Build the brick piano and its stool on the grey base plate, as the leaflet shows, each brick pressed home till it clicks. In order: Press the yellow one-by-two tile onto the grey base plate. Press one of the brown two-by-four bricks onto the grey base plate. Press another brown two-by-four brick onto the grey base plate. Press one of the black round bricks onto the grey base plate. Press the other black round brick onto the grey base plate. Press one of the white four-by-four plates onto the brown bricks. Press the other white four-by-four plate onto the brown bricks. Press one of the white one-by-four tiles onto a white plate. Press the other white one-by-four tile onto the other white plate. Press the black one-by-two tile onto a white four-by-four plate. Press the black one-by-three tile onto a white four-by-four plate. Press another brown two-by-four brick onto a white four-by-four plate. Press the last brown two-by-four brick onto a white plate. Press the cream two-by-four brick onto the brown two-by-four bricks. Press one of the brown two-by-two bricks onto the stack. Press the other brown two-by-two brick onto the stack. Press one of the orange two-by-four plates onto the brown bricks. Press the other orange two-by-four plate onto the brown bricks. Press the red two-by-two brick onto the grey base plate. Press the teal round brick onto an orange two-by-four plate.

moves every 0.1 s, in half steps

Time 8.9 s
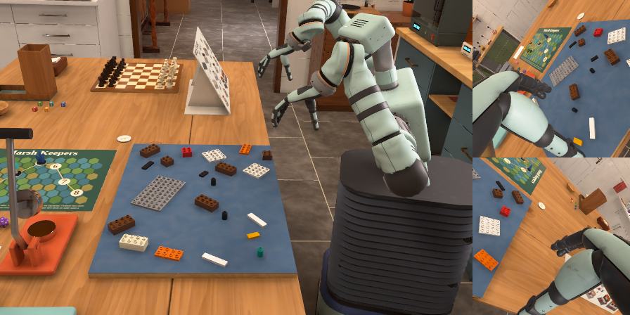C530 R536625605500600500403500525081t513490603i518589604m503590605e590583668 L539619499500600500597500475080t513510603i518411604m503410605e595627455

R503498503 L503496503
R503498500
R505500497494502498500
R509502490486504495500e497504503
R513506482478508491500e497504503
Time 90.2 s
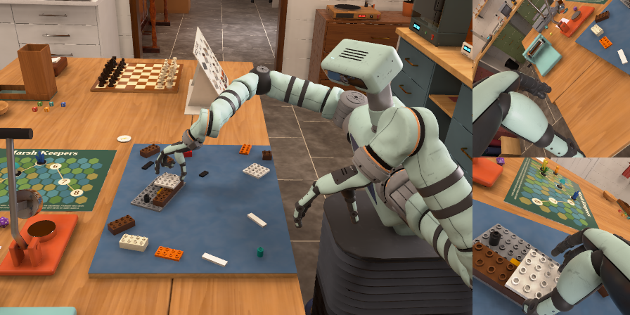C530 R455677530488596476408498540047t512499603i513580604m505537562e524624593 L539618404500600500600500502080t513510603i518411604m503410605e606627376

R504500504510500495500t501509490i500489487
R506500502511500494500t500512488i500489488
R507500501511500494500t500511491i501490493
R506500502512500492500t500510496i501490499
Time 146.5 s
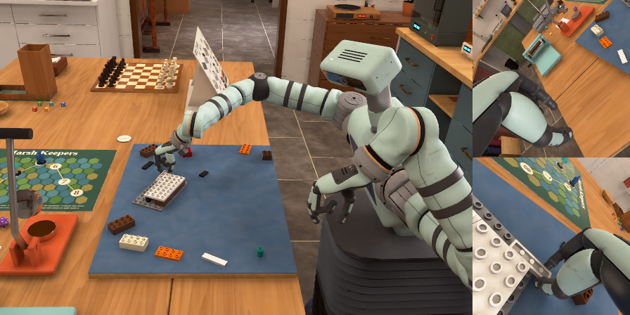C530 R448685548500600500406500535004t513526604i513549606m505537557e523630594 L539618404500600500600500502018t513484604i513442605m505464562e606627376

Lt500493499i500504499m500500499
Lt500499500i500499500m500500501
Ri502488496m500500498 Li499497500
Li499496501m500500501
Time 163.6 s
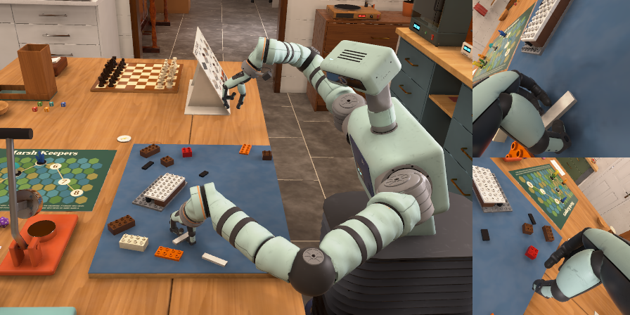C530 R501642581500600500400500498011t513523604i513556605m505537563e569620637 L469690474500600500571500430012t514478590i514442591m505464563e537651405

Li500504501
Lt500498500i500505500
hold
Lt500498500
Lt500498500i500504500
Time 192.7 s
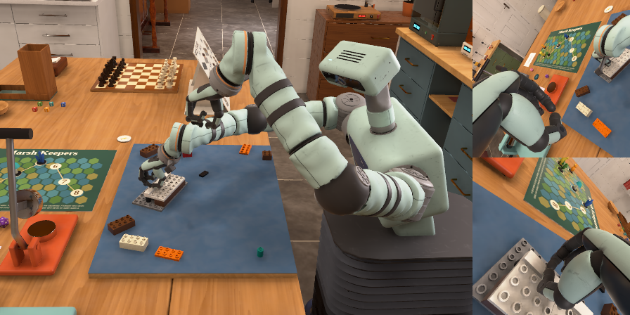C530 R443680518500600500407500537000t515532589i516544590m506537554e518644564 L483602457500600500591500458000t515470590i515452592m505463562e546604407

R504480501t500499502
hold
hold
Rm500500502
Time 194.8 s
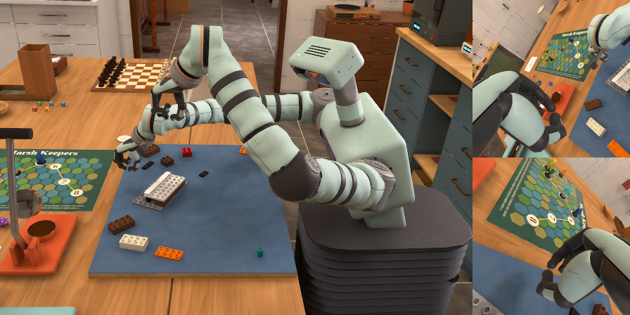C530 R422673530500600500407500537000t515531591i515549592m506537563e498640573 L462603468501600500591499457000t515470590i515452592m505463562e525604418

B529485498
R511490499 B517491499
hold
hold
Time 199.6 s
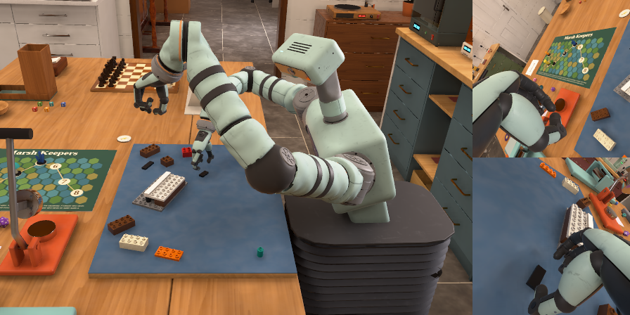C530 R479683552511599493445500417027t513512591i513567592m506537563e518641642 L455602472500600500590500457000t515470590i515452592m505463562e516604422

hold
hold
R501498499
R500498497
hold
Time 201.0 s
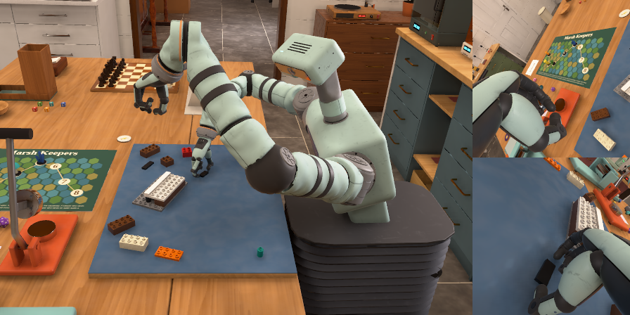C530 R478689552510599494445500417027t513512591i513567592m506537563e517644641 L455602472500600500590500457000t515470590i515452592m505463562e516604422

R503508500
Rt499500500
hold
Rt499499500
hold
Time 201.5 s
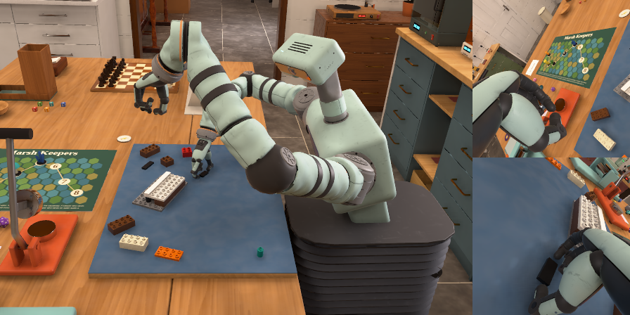C530 R478690552510599494445500417027t513512590i513567591m506537563e517645641 L455602472500600500590500457000t515470590i515452592m505463562e516604422

Rt500503500i500497500
Rt501505500i501495500
hold
Ri501495500
R501502499i500495500
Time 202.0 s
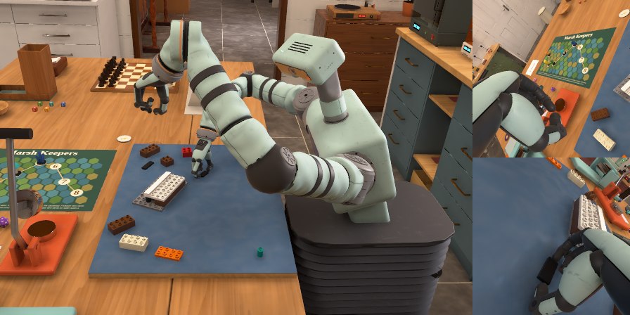C530 R478690552510599494445500417023t514514590i514562591m506537563e517645641 L455602472500600500590500457000t515470590i515452592m505463562e516604422

Ri500495500
Rt499498500i500495500
Ri500495500
Ri500495500
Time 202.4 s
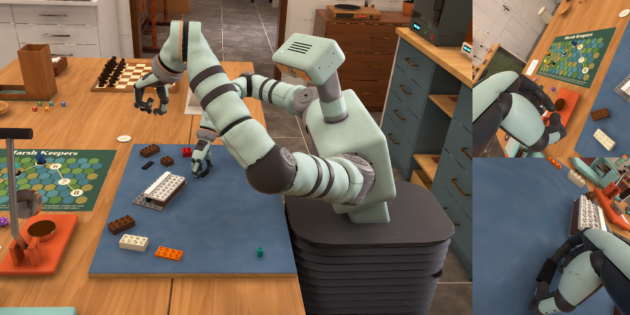C530 R478690551510599494445500417020t514515590i514558591m506537563e517645641 L455602472500600500590500457000t515470590i515452592m505463562e516604422

Ri500500501
Rt500502500i500498499m500500499
Rt500506499i501495497m500500497
Rt500509499i501492497
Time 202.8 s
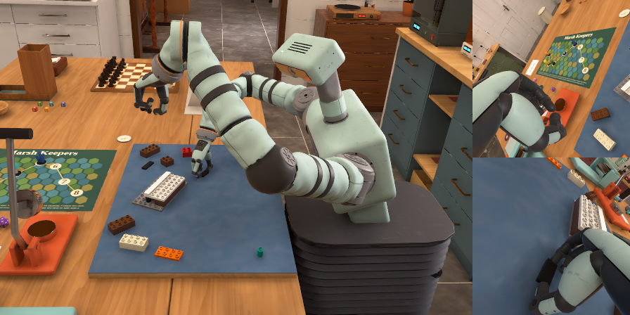C530 R478691552510599494445500417018t514516590i514556591m506537561e517645641 L455602472500600500590500457000t515470590i515452592m505463562e516604422

Rt500507499m500500497
Rt501508498i502490496m500500497
hold
R501500499t500508498i502489496m500500497
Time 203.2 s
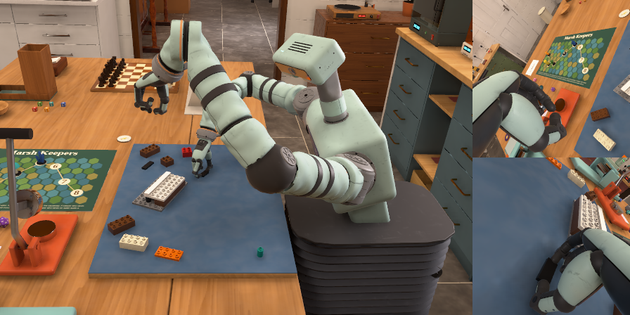C530 R478690552510599494445500417017t514518590i515557591m506537558e517645641 L455602472500600500590500457000t515470590i515452592m505463562e516604422

R501496499
R501492499
R501480499m500500498
R503462500
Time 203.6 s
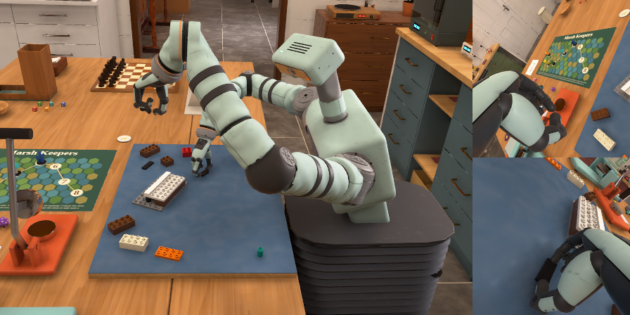C530 R478689552510599494445500417017t514518591i515557592m506537555e517644641 L454602472500600500590500457000t515470590i515452592m505463562e516604422

R503438500
R495422493m500501498
R470434471501494496500
R442456448502486491500
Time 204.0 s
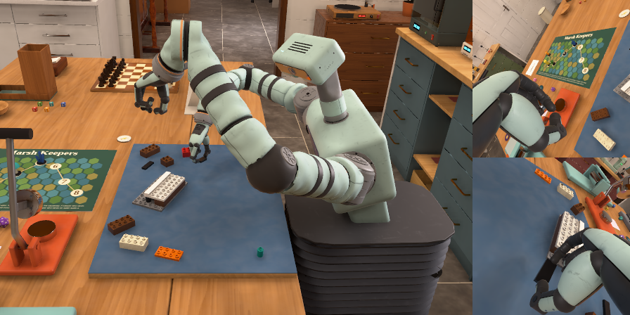C530 R475675549511599494446501416017t514518592i515557592m506538553e513638638 L455602472500600500590500457000t515470590i515452592m505463562e516604422

R424478435501482490500
R420494434502482491500
R429508439501486493500
R443518449500488494500
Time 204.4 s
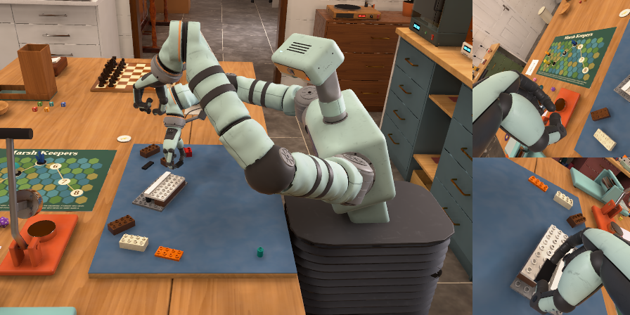C530 R458673535520598498458507409017t514518592i515557592m506538553e498640618 L454602472500600500590500457000t515470590i515452592m505463562e516604422

R466524469500492497500
R485528487
R496518496500500503500
R500506500
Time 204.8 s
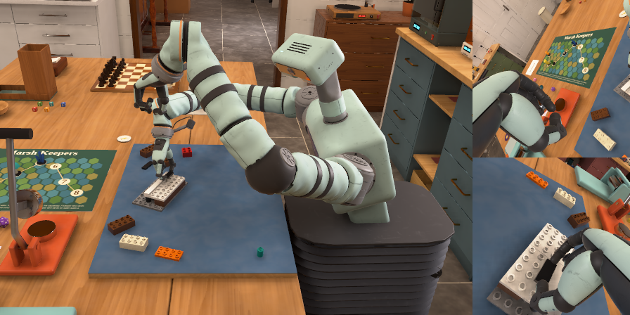C530 R453678530522598499462507408017t514518592i515557592m506538553e495644610 L455602472500600500590500457000t515470590i515452592m505463562e516604422

hold
hold
R501502501503500497500
R500508503504500496500
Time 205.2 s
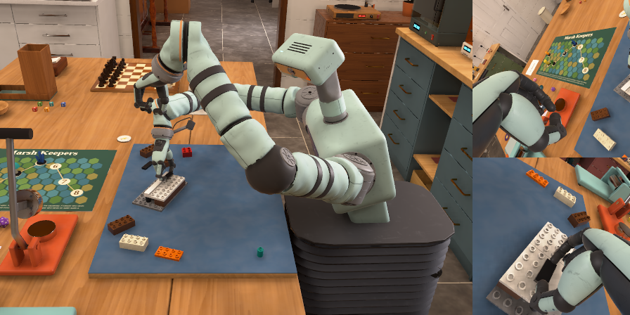C530 R453679530523597500462509408017t514518592i515557592m506538553e495644610 L455602472500600500590500457000t515470590i515452592m505463562e517604422

R499506501503500497500
hold
R501498501
R501500501
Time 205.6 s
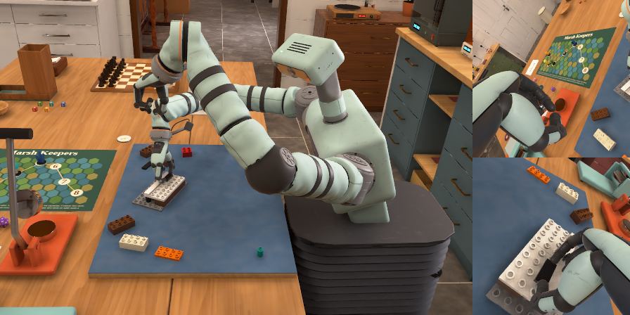C530 R453680531524597501462510408017t514518592i515557592m506538553e495644609 L455602472500600500590500457000t515470590i515452592m505463562e516604422

R501500501
R501500501
R503502500
hold
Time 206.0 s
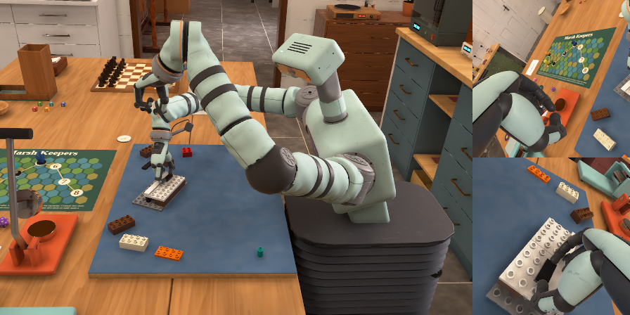C530 R452681531524597501462510408017t514518592i515557592m506538553e495645609 L455602472500600500590500457000t515470590i515452592m505463562e516604422

R504502501t500508496i501490497
R504504501
hold
hold
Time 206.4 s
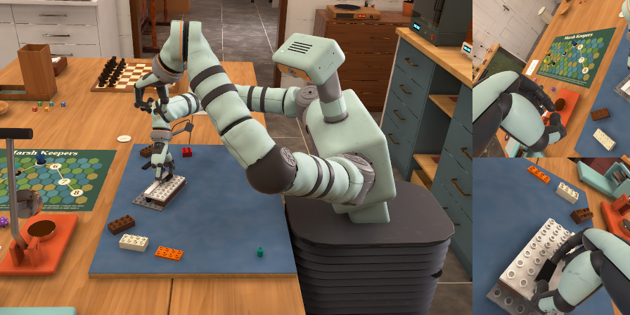C530 R453681531524597500462510408017t514518592i514557592m506538553e495645609 L455602472500600500590500457000t515470590i515452592m505463562e516604422

R503502500t500504498i501495498
R503498500t500499500i500499500
Ri500501500
R504496501t500498500i500502500
R503490503t500497500i500503500
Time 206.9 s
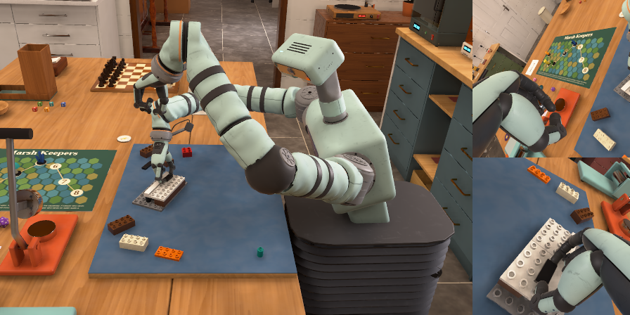C530 R453681531524597501462510408019t514516592i514558592m506538553e495645609 L454602472500600500590500457000t515470590i515452592m505463562e516604422

R501484501t499497500i499504500
R503486500t499497499i499506500m500499504
Rt499500499m500500505
Rm500500505
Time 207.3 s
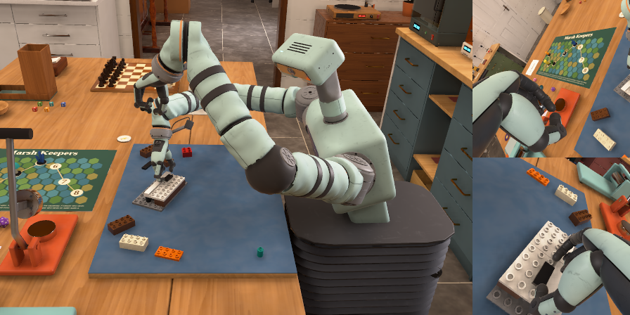C530 R453679531524597501462510408024t513514591i513564592m506537557e495643609 L455602472500600500590500457000t515470590i515452592m505463562e516604422

Rm500500505
Rm500499504
Rm499499504
hold
R503496503m500500501
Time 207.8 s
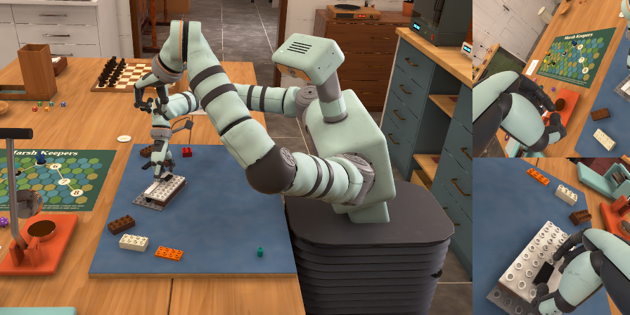C530 R453679531524597501462510408024t513514591i513564592m505536562e495643609 L455602472500600500590500457000t515470590i515452592m505463562e516604422

hold
hold
hold
R503498500500500508500t501505500i501494500
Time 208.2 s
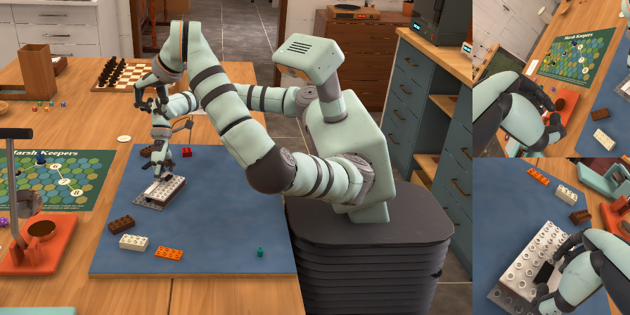C530 R453679531523597501462510408023t513514591i513564592m505536562e495643609 L455602472500600500590500457000t515470590i515452592m505463562e516604422

R504498501501502517500t502511500i502489500
R503498503498502520500t502511500i502488500
R503498503498500520500i501489500
R504498501500500521500t500505500i500495500
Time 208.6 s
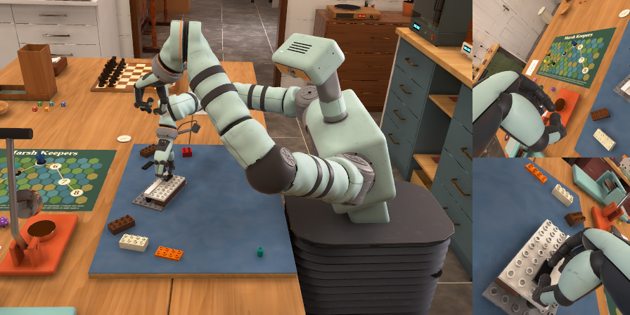C530 R452679531508600501460504408006t515526591i515551592m505536562e496644613 L455602472500600500590500457000t515470590i515452592m505463562e516604422

R504498501500500518500t500504500i500496500
R504498501499500513500t500502500i500499500
Rt500499498i501494498m500500499
R501500501t500498499i500499500m499500500
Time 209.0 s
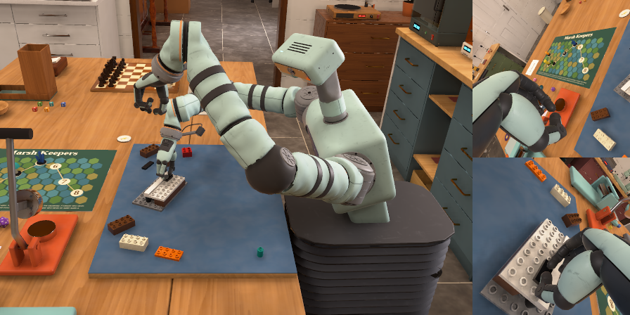C530 R453680531500600500460500408001t515528590i516547591m506536562e497645615 L455602472500600500590500457000t515470590i515452592m505463562e516604422

R501504501t500501500
R503508500t501507498i501495498m500500499
R503508500t501512494i502490494m500500497
R501512501t501507497i501494497
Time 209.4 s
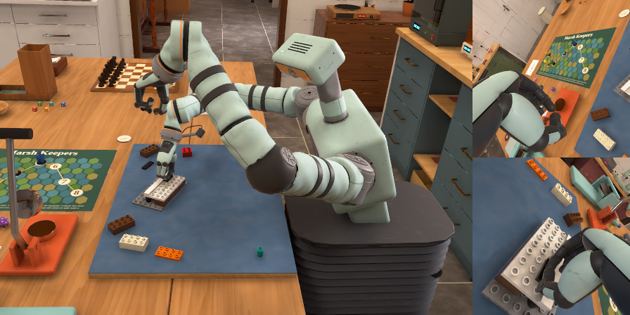C530 R453681531500600500460500408000t515533588i517542588m505536560e497645615 L455602472500600500590500457000t515470590i515452592m505463562e516604422

R501512501t500503500i500499500m500500497
R501512501t500501501i499502501m500500497
R501516501t500500501i499503502
R501516501t500498502m500500497
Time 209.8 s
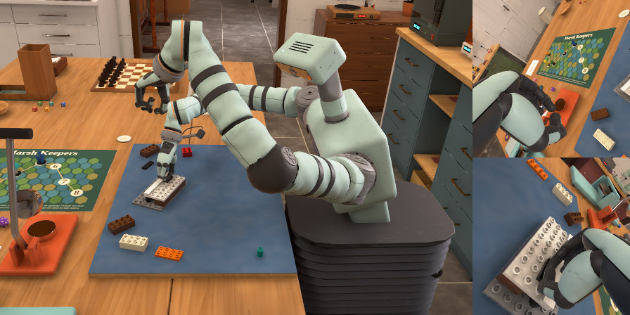C530 R453682531500600500460500408000t515534587i517543588m505536557e498646615 L455602472500600500590500457000t515470590i515452592m505463562e516604422

Ri499503503m500501499
R501510501
R501502501t500499502m500500501
R501496501
